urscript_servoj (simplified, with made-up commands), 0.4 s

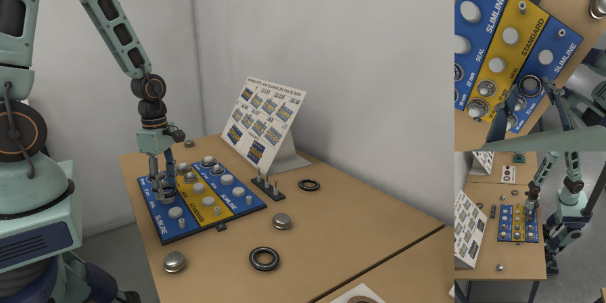R joints -23 16 -6 143 4 21 59, 308 86 45, 0 0 -100, -71 -70 0, 59. Torso joints 392. Base. Camera 188 -591 435, 39 83 -40, 89 -45 -6
servoj([-0.3956, 0.2816, -0.0983, 2.4919, 0.0679, 0.3703, 1.0306])
rq_move(146)
set_torso([0.392])
set_base([0.000, 0.000, 0.0000])

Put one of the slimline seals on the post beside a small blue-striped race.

servoj([-0.3842, 0.3336, -0.0861, 2.4970, 0.0826, 0.3131, 1.0170])
set_base([0.000, 0.000, -0.0001])
